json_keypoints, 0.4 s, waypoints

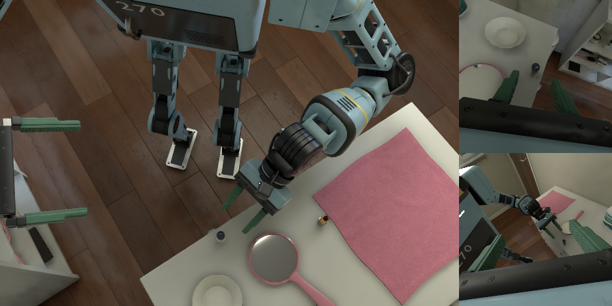R 469 -18 426, -37 84 -40, 93 35 -13, 110. L 421 207 87, 61 -42 -67, -57 -82 -1, 56. Camera 595 221 976, -33 -6 -94, -21 98 1
{"right": {"points": [513.4, -118.9, 474.1, 408.7, -40.7, 434.7, 529.4, 4.2, 417.3]}, "left": {"points": [347.5, 258.0, 167.0, 399.4, 176.0, 86.8, 442.8, 238.1, 87.3]}}

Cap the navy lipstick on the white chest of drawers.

{"right": {"points": [513.4, -118.7, 474.1, 408.7, -40.5, 434.6, 529.4, 4.4, 417.3]}, "left": {"points": [353.0, 254.8, 159.4, 405.0, 172.8, 79.3, 448.3, 234.9, 79.8]}}
